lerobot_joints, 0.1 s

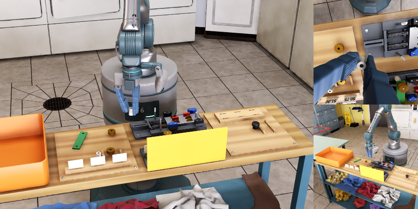R joints 7 18 117 1 44 9, 486 -52 904, 1 1 -100, 29 96 1, 15. Torso joints 93. Base. Camera 1927 -116 1725, -87 9 -48, 10 99 0
{"j1.pos": 6.8, "j2.pos": 18.1, "j3.pos": 117.2, "j4.pos": 0.8, "j5.pos": 44.2, "j6.pos": 9.2, "grip.pos": 17, "t1.pos": 92.6, "forward.pos": 0.0, "left.pos": 0.0, "turn_left.pos": 0.0}

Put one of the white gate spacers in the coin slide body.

{"j1.pos": -0.2, "j2.pos": 18.1, "j3.pos": 117.5, "j4.pos": 2.1, "j5.pos": 43.2, "j6.pos": 19.3, "grip.pos": 10, "t1.pos": 92.6, "forward.pos": -0.1, "left.pos": 0.2, "turn_left.pos": 0.0}
